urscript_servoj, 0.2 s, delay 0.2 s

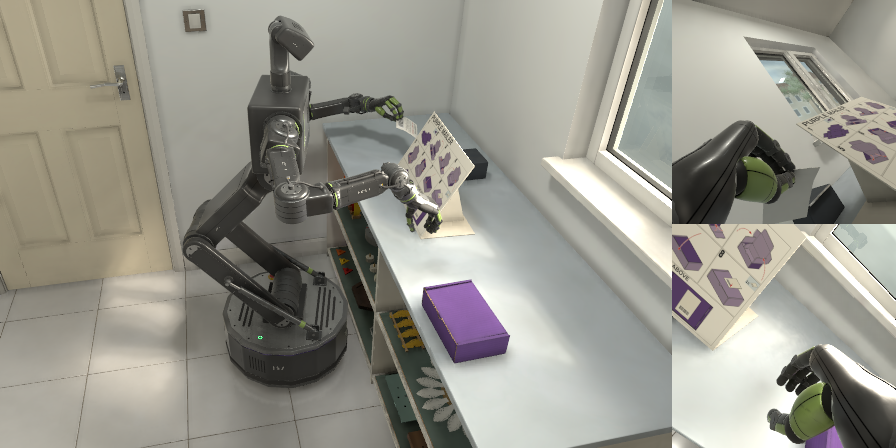R joints 70 80 -68 109 82 -57 10, 469 -353 912, -1 1 -100, 94 35 -1, 31, tips 15 24 124, 21 70 125, 4 70 125, -12 71 122, -27 73 109. L joints -21 44 30 105 142 -47 -84, 423 359 939, 69 -56 -46, -37 28 -89, 0, tips 15 -42 124, 21 -53 125, 4 -52 125, -12 -50 121, -27 -49 109. Torso joints 354. Base. Camera 282 -1804 1905, -4 82 -56, 100 5 1
servoj([1.2236, 1.3912, -1.1928, 1.9091, 1.4262, -0.9943, 0.1810]) # right
rq_move(174) # right
set_thumb([0.015, 0.024, 0.124]) # right
set_index([0.021, 0.070, 0.125]) # right
set_middle([0.004, 0.070, 0.125]) # right
set_ring([-0.012, 0.071, 0.122]) # right
set_little([-0.027, 0.073, 0.109]) # right
servoj([-0.3706, 0.7642, 0.5160, 1.8364, 2.4769, -0.8255, -1.4618]) # left
rq_move(255) # left
set_thumb([0.015, -0.042, 0.124]) # left
set_index([0.021, -0.053, 0.125]) # left
set_middle([0.004, -0.052, 0.125]) # left
set_ring([-0.012, -0.050, 0.121]) # left
set_little([-0.027, -0.049, 0.109]) # left
set_torso([0.354])
set_base([0.000, 0.000, 0.0000])

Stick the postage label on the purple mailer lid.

servoj([1.2241, 1.3912, -1.1927, 1.9099, 1.4249, -0.9946, 0.1820]) # right
rq_move(172) # right
set_little([-0.028, 0.073, 0.109]) # right
servoj([-0.3956, 0.7587, 0.5391, 1.8474, 2.4834, -0.8515, -1.4594]) # left
set_thumb([0.016, -0.049, 0.120]) # left
set_index([0.021, -0.045, 0.122]) # left
set_middle([0.004, -0.051, 0.124]) # left
set_ring([-0.013, -0.050, 0.121]) # left
set_base([0.000, 0.000, -0.0001])
